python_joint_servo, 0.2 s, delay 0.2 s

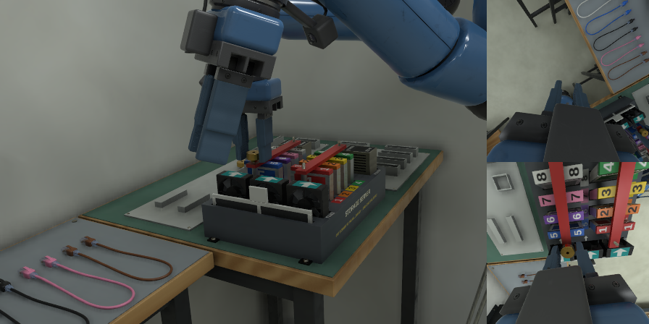R joints -46 37 58 0 -95 132, 474 193 131, 0 -1 -100, -100 -7 0, 33. L joints 50 0 131 0 -112 0, 322 504 238, 22 26 -94, 77 -64 0, 25. Torso joints 830. Base. Camera 48 850 352, 54 -79 -29, -84 -55 -7
right.servo_j([-0.806, 0.651, 1.011, -0.006, -1.667, 2.311])
right.gripper.move(0.033)
left.servo_j([0.869, 0.000, 2.294, -0.006, -1.946, -0.002])
left.gripper.move(0.025)
torso.move(0.830)
base.move(0.000, 0.000, 0.000)

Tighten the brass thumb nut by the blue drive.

right.servo_j([-0.805, 0.651, 1.012, -0.007, -1.665, 1.476])
